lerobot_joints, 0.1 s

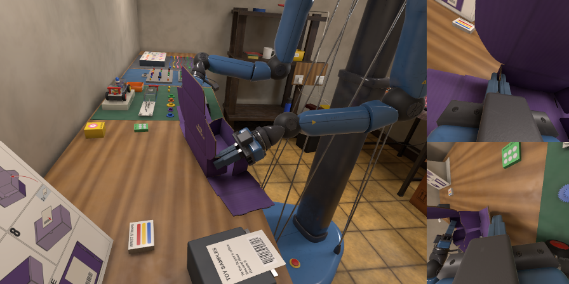R joints 26 -2 99 44 -84 -17, 493 -244 80, 47 55 -70, 2 -79 -61, 0. L joints -19 -17 99 -30 -23 48, 503 117 59, 88 -9 -46, 1 -98 21, 7. Torso joints 756. Base. Camera 752 642 441, -35 -80 -48, -93 37 7
{"right_j1.pos": 25.8, "right_j2.pos": -2.0, "right_j3.pos": 98.6, "right_j4.pos": 44.2, "right_j5.pos": -84.2, "right_j6.pos": -16.8, "right_grip.pos": 0, "left_j1.pos": -18.8, "left_j2.pos": -16.8, "left_j3.pos": 98.9, "left_j4.pos": -30.1, "left_j5.pos": -23.0, "left_j6.pos": 48.0, "left_grip.pos": 7, "t1.pos": 755.8, "forward.pos": 0.0, "left.pos": 0.0, "turn_left.pos": 0.0}

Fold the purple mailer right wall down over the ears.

{"right_j1.pos": 24.6, "right_j2.pos": -2.3, "right_j3.pos": 103.1, "right_j4.pos": 44.7, "right_j5.pos": -86.7, "right_j6.pos": -12.4, "right_grip.pos": 16, "left_j1.pos": -20.0, "left_j2.pos": -16.4, "left_j3.pos": 97.8, "left_j4.pos": -34.6, "left_j5.pos": -23.3, "left_j6.pos": 51.4, "left_grip.pos": 0, "t1.pos": 755.5, "forward.pos": 0.1, "left.pos": 0.1, "turn_left.pos": 0.0}
